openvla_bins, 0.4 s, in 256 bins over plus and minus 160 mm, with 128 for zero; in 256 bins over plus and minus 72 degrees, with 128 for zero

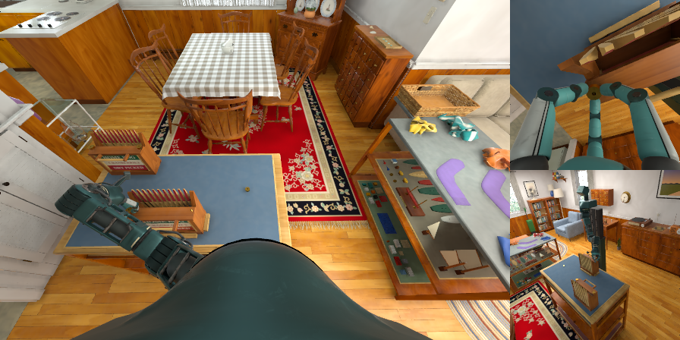R -474 152 665, 0 54 84, 59 68 -44, 19, tips 0 -21 152, 15 9 151, -13 8 151. Base. Camera 1692, 0 -59 -81

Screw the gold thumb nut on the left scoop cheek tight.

128 128 128 128 167 188 7 128 129 128 128 128 128 129 127 127 128 128 128
